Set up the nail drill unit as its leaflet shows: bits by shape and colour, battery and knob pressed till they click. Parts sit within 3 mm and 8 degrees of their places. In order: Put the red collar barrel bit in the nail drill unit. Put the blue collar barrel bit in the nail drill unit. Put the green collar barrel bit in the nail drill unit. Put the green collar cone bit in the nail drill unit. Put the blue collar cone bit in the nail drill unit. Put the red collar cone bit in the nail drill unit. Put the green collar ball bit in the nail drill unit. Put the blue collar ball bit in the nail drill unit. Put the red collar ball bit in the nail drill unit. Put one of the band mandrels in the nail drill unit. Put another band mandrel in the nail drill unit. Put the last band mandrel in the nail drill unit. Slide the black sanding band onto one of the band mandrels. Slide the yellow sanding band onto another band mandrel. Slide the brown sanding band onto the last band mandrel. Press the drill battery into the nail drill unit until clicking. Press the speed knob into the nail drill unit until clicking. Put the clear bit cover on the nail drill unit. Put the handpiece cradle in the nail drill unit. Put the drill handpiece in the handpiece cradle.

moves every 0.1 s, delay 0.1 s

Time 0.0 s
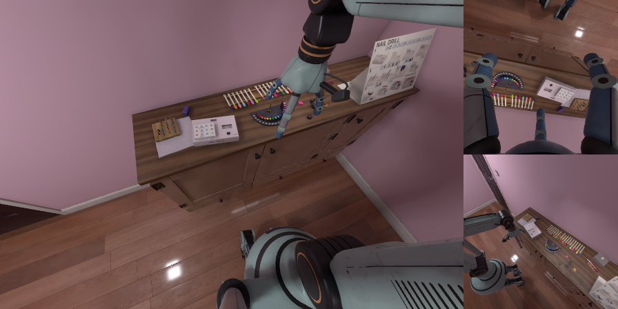C560 R539579329500600500400500492142t500418647i571541647m429541647e554503244 E496560

hold
E490497
E465490
E434480
E411473
E407472
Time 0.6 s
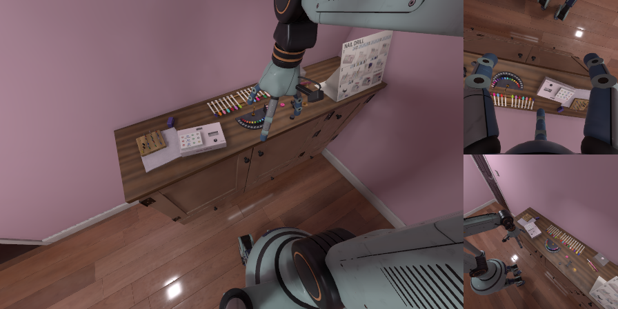C557 R523580333500600500403500476142t500418647i571541647m429541647e551504252 E487557

E424477
hold
hold
hold
hold
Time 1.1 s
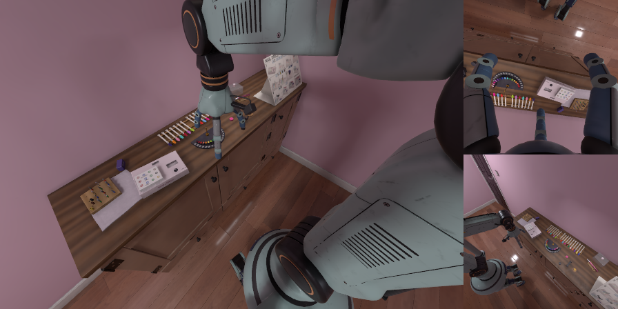C552 R490581333500600500415500447142t500418647i571541647m429541647e543506265 E469552

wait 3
B501501501
B505505507
B510512516
B516519526
B521526534
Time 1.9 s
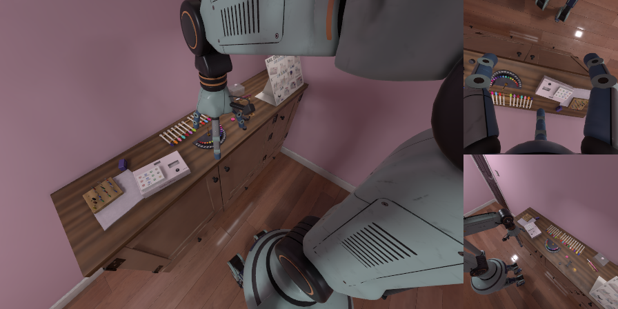C552 R490581333500600500416500447142t500418647i571541647m429541647e540506265 E469552

B525531540
B528533543
B529535546
B528535546
B526533543
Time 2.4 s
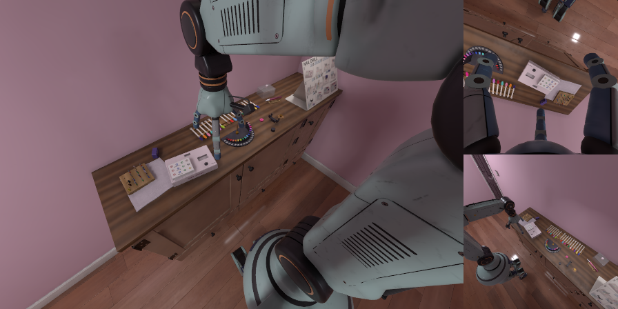C552 R490581333500600500415500447142t500418647i571541647m429541647e540506265 E469552

B524529538
B520524532
B515517524
B509511515
hold
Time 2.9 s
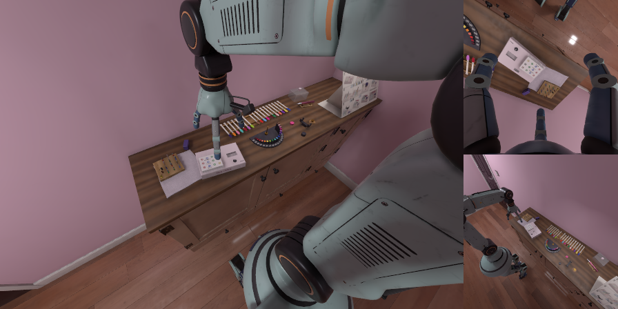C552 R490581333500600500415500447142t500418647i571541647m429541647e543506265 E469552

hold
hold
hold
hold
hold
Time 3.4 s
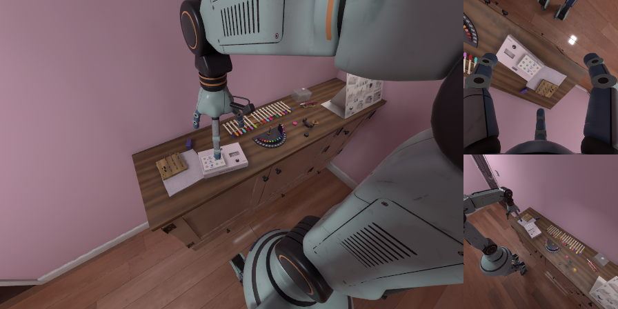C552 R490581333500600500415500447142t500418647i571541647m429541647e542506265 E469552

hold
R499501500t500501500i499500500m501500500
R492505503t500512500i490494500m510494500
R484510506500499500500
R475516510500498500500t500511499i491495499m509495499
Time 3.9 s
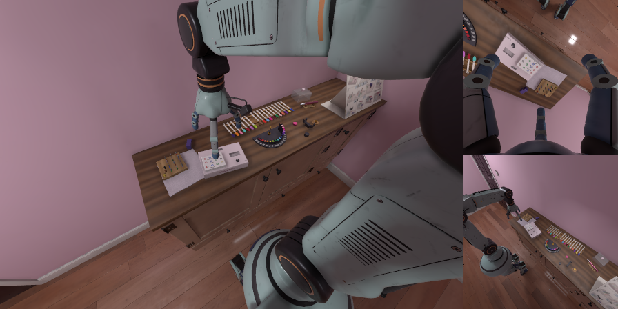C552 R488583334500600500416500446134t500425647i565538647m435538647e542506266 E469552

R469520512500498500500t500507499i491495499m509495499
R466521513500498500500t500506500i490495500m510495500
R466521513500497501500t500505500i490494500m510494500
R466522512500496501500t500506500i489494500m511494500
R466522513501496501500t500507500i490494500m510494500
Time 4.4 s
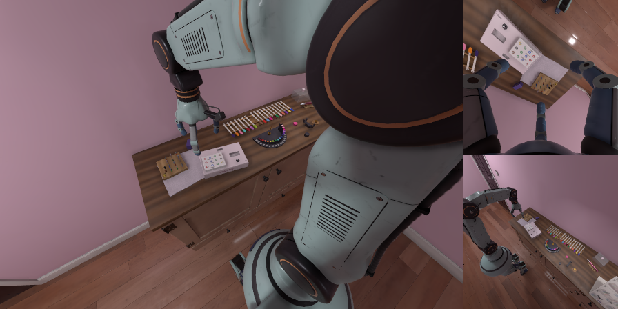C552 R469595341501600499419500442101t500437646i549529647m451529647e528510282 E469552

R466522513501497501500t500508500i490494500m510494500
R466521513500497501500t500508500i490494500m510494500
R466522513500496501500t500508500i490494500m510494500
R466522513501496501500t500509500i490494500m510494500
R466521512501497501500t500510500i490494500m510494500
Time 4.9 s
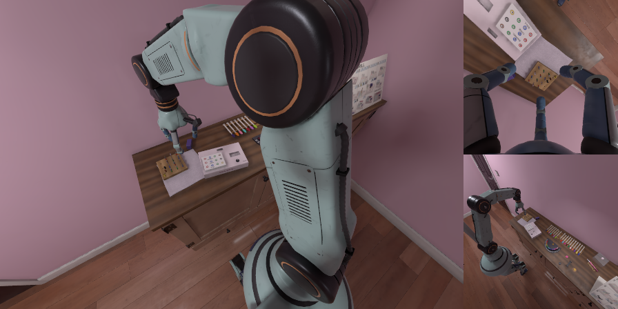C552 R450607348500600500423500436071t500450647i535520647m465520647e513518293 E469552

R465521512500497500500t500512500i490494500m510494500
R466522513500496500500t500512500i489494500m511494500
R467522513501497501500t500512500i489494500m511494500
R468521512501498501500t500512500i489494500m511494500
R470519511501498501500t500512500i490494500m510494500
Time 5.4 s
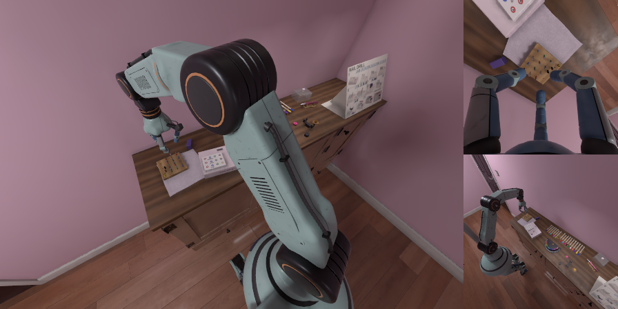C552 R433617354501600500426500432039t500466647i521512647m479512647e500528301 E469552

R476516509500498501500t500512500i495497500m505497500
R483511507t500512500i496497500m505497500
R491505504t500505500i498498499m502498499
R497501501t500506497i488493494m512493494
Rt500504500i499499500m501499500
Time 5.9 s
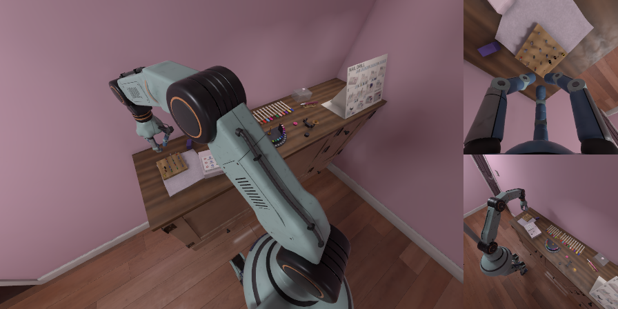C552 R424623357500600500428500431013t500482646i511506646m489506646e491539306 E469552

Rt500508497i492496496m508495496
Rt500513494i486492491m514492491
R501501500t500499501i503502501m497502501
R505506499500499500500t500496503i506504503m494505503
R510512498500498500500t500496503
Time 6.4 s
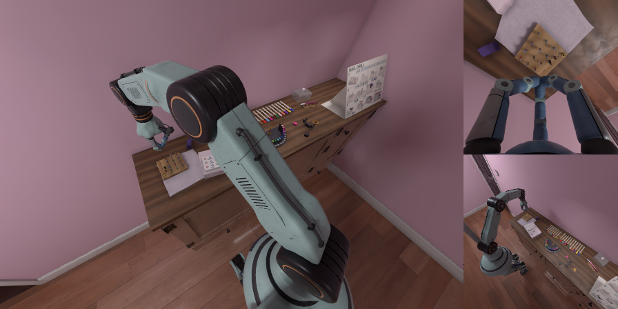C552 R424624357500600500428500431002t500489644i507503644m493503644e491538306 E469552

R514520497500497500500
R516526497501496500500
R513529497501495500500
R508528498500495500500
R503524499
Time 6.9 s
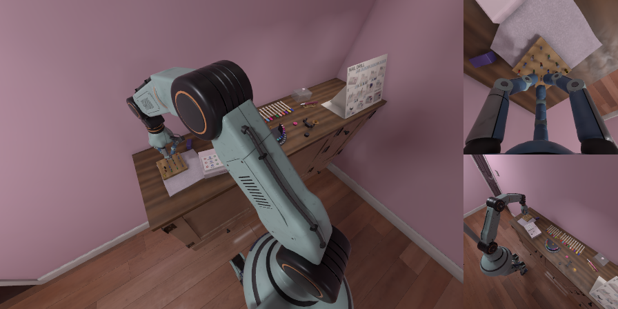C552 R431636356500600500433500426012t500486646i512506646m488507646e493537306 E469552

R501518500
R500509500
hold
hold
R500507500
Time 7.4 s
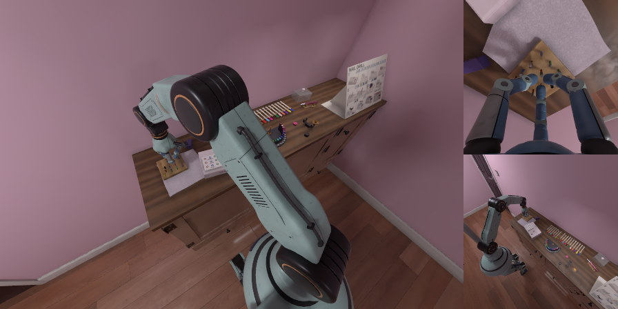C552 R431643356500600500434500425012t500486646i512506646m488507646e492539308 E469552

R499514500
R499515500
R500513500
R501508500
hold
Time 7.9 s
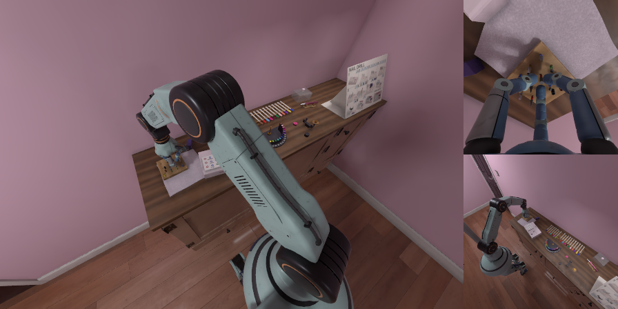C552 R431649356500600500434500425012t500486646i512506646m488507646e490541309 E469552

hold
Rt500505500i497498500m503498500
hold
Rt500505500i496498500m504498500
Rt500505500i496498500m504498500
Rt500503500i496498500m504498500
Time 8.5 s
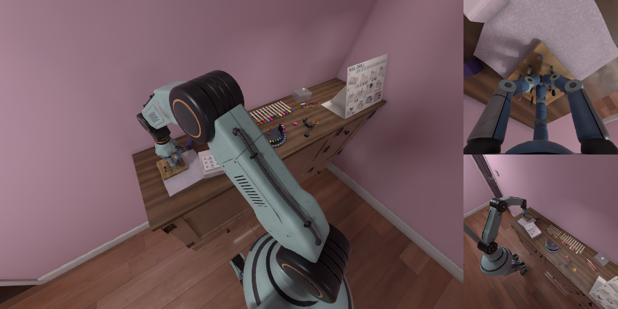C552 R431649356500600500434500425005t500490647i509505646m491506647e490542309 E469552

Rt500502498i497498498m503498498
Rt500505496i493496495m507495495
Rt500508494i489494492m511493492
R500499500t500508496i490495494m510494494
R500492500
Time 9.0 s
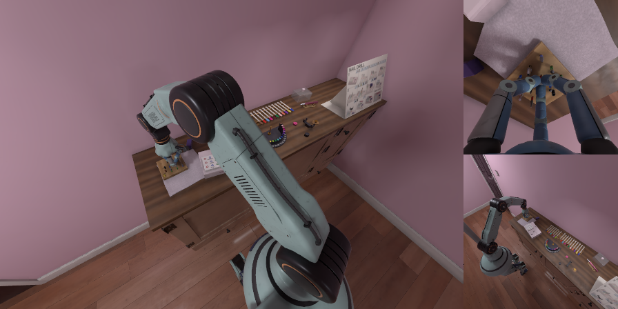C552 R431649356500600500434500425001t500491646i508504646m492504646e490542309 E469552

R500482500
R500470500500501500500
R502461500500503500500
R510456500500506500500
R522457501500509499500
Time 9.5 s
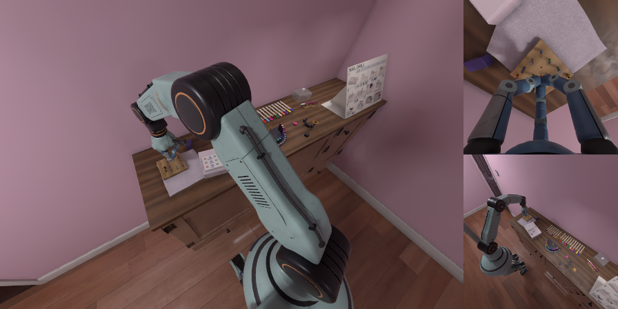C552 R432635356499600500432500427001t500492646i508504646m492505646e496534305 E469552

R538472503500512499500
R551487504500513500500
R558493504499513500500
R557496503499512499500
R546506503500510499500
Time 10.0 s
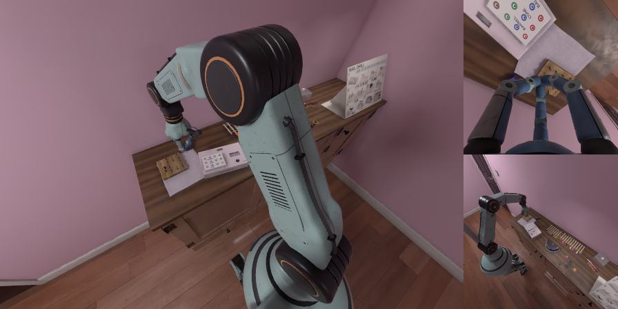C552 R453624357499600501418500442001t500492646i508504646m492505646e509523301 E469552

R532517502500507499500
R516522501
R505520501
R501511500
R500504500
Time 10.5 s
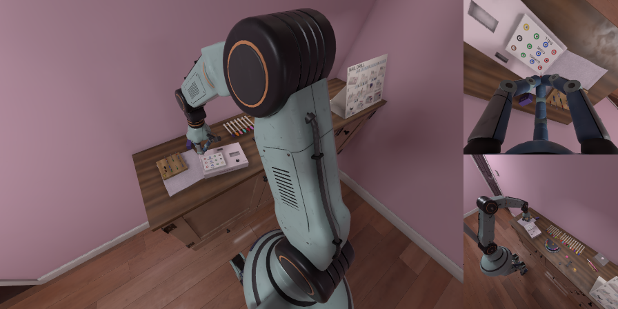C552 R468631359500600500413500451001t500492646i508504646m492505646e514521301 E469552

hold
R500500500
R500500500
R500502501
R500504501
R500505501
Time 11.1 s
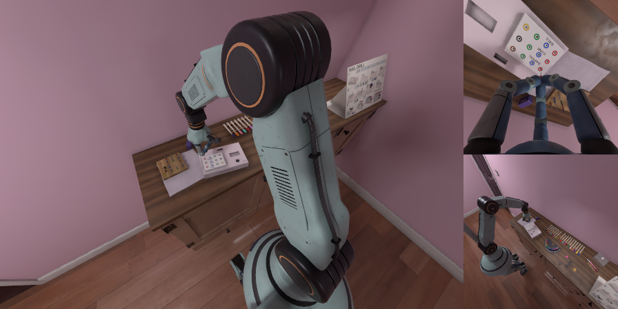C552 R468633359500600500413500451001t500492646i508504646m492505646e513522302 E469552

R500506501
R500506501
R500506501
R500505500
R500505500
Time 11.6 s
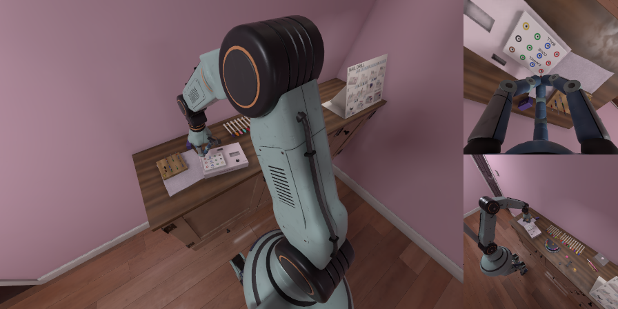C552 R468636359500600500413500451001t500492646i508504646m492505646e512523304 E469552

R500505500
R500505500
R500505500
R500505500
R500505500
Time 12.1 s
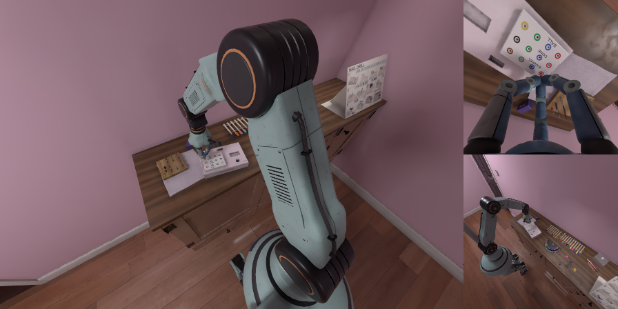C552 R468638359500600500413501451001t500492646i508504646m492505646e512524305 E469552

R500505500
hold
hold
hold
Rt500504498i496497497m505497497
Rt500501500i499500500m501500500
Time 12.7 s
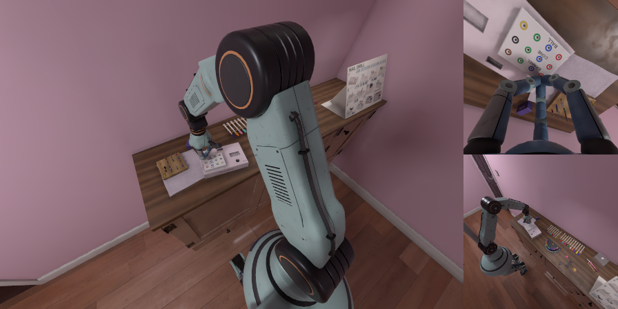C552 R468640359500600500413500451001t500492646i508504646m492505646e511525305 E469552

Rt500498500i502501500m498501500
Rt500497500i502502500m497501500
hold
Rt500498500
Rt500498500m499501500
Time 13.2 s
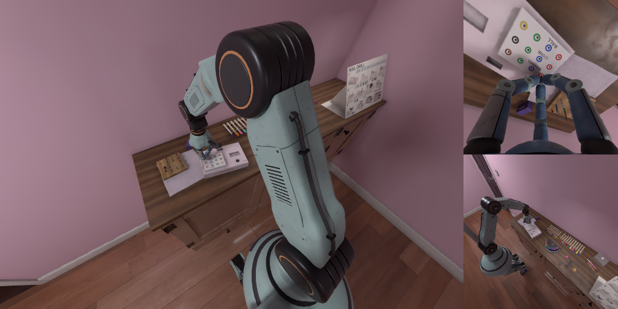C552 R468640359500600500413500451007t500489646i510506646m490506646e511525305 E469552

Ri501501500m499501500
R500495500
R500486500t500499500
R493478501i501500501
R482475504500499500500
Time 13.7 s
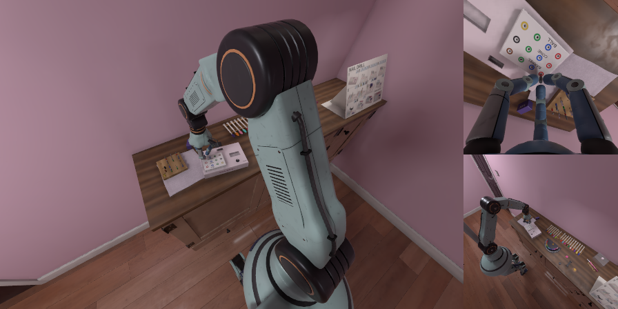C552 R468636359500600500413500451010t500487646i511507646m488507646e512523303 E469552

R468482506500498500500
R454494508500497500500
R446503510500497500500
R445507511500497501500
R454513509500497501500
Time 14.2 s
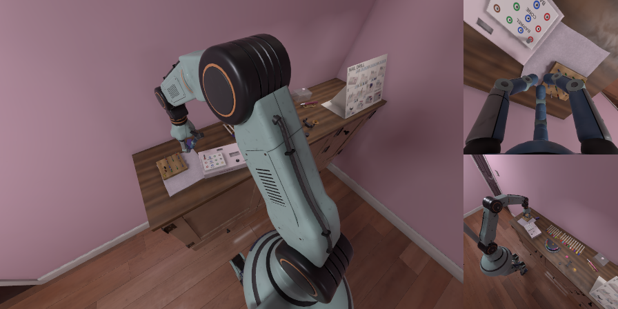C552 R449631363501600500415501448011t500486646i512507647m488507646e503530307 E469552

R466522506500497501500
R481525504
R492522502
R499515500
R501507500
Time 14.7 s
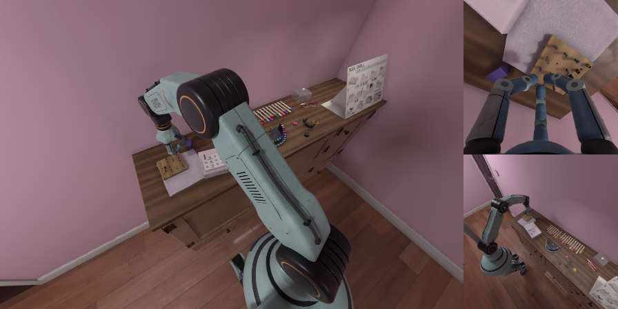C552 R433642365500600500417500445011t500486646i512507647m488507646e492543313 E469552

hold
hold
hold
R500506500
R500513500
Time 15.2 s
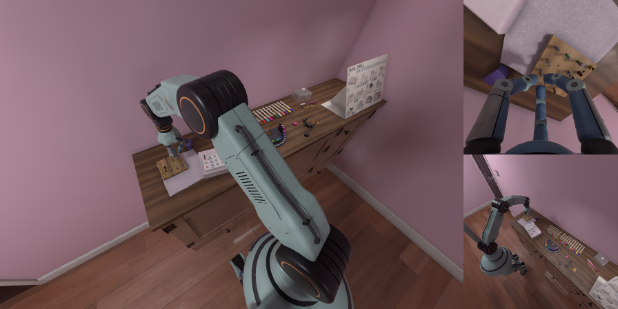C552 R433643365500600500417500445011t500486646i512507647m488507646e492543313 E469552

R500515500
R500513500
R500507500
hold
hold
